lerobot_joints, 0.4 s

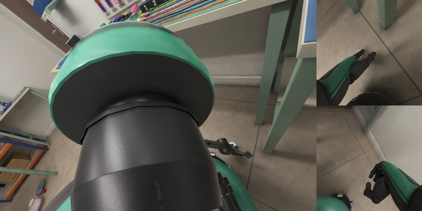R joints -5 18 -14 142 -11 -93 40, 348 -201 452, -33 1 -94, 88 -35 -31, 5, tips 18 32 106, 18 61 108, 7 44 74, -10 40 66, -21 39 60. L joints 18 9 -12 39 8 -24 56, 235 238 53, -35 -43 -83, -53 -64 56, 49, tips 69 -88 86, 34 -146 93, 4 -157 97, -23 -148 94, -49 -124 82. Torso joints 5. Base. Head 80 49. Camera 224 77 980, -28 65 -71, 84 -18 -50
{"right_j1.pos": -4.6, "right_j2.pos": 18.3, "right_j3.pos": -13.9, "right_j4.pos": 141.9, "right_j5.pos": -10.9, "right_j6.pos": -92.8, "right_j7.pos": 39.7, "right_grip.pos": 5, "right_thumb_x.pos": 17.6, "right_thumb_y.pos": 32.4, "right_thumb_z.pos": 106.1, "right_index_x.pos": 17.9, "right_index_y.pos": 61.5, "right_index_z.pos": 107.5, "right_middle_x.pos": 6.5, "right_middle_y.pos": 43.7, "right_middle_z.pos": 73.9, "right_ring_x.pos": -10.1, "right_ring_y.pos": 40.2, "right_ring_z.pos": 66.1, "right_little_x.pos": -21.3, "right_little_y.pos": 38.8, "right_little_z.pos": 59.6, "left_j1.pos": 18.5, "left_j2.pos": 9.0, "left_j3.pos": -11.9, "left_j4.pos": 39.2, "left_j5.pos": 8.4, "left_j6.pos": -23.6, "left_j7.pos": 56.3, "left_grip.pos": 51, "left_thumb_x.pos": 68.9, "left_thumb_y.pos": -87.9, "left_thumb_z.pos": 86.4, "left_index_x.pos": 34.0, "left_index_y.pos": -146.3, "left_index_z.pos": 93.0, "left_middle_x.pos": 3.9, "left_middle_y.pos": -157.4, "left_middle_z.pos": 97.2, "left_ring_x.pos": -23.2, "left_ring_y.pos": -147.7, "left_ring_z.pos": 93.7, "left_little_x.pos": -49.3, "left_little_y.pos": -123.6, "left_little_z.pos": 82.2, "t1.pos": 5.0, "forward.pos": 0.0, "left.pos": 0.0, "turn_left.pos": 0.0, "pan.pos": 79.6, "tilt.pos": 48.7}

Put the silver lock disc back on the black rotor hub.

{"right_j1.pos": -4.7, "right_j2.pos": 18.3, "right_j3.pos": -14.1, "right_j4.pos": 142.0, "right_j5.pos": -11.2, "right_j6.pos": -93.0, "right_j7.pos": 39.7, "right_grip.pos": 6, "right_thumb_x.pos": 17.6, "right_thumb_y.pos": 32.5, "right_thumb_z.pos": 106.1, "right_index_x.pos": 17.7, "right_index_y.pos": 61.2, "right_index_z.pos": 107.4, "right_middle_x.pos": 6.5, "right_middle_y.pos": 43.7, "right_middle_z.pos": 74.0, "right_ring_x.pos": -10.1, "right_ring_y.pos": 40.2, "right_ring_z.pos": 65.4, "right_little_x.pos": -21.1, "right_little_y.pos": 39.5, "right_little_z.pos": 58.9, "left_j1.pos": 18.5, "left_j2.pos": 9.0, "left_j3.pos": -12.0, "left_j4.pos": 39.1, "left_j5.pos": 8.8, "left_j6.pos": -23.5, "left_j7.pos": 56.0, "left_grip.pos": 50, "left_thumb_x.pos": 69.2, "left_thumb_y.pos": -87.9, "left_thumb_z.pos": 86.1, "left_index_x.pos": 33.8, "left_index_y.pos": -145.8, "left_index_z.pos": 93.3, "left_middle_x.pos": 3.7, "left_middle_y.pos": -159.8, "left_middle_z.pos": 93.0, "left_ring_x.pos": -23.3, "left_ring_y.pos": -147.8, "left_ring_z.pos": 93.6, "left_little_x.pos": -49.5, "left_little_y.pos": -123.7, "left_little_z.pos": 82.9, "t1.pos": 5.0, "forward.pos": 60.1, "left.pos": -86.4, "turn_left.pos": -1.5, "pan.pos": 79.5, "tilt.pos": 48.7}
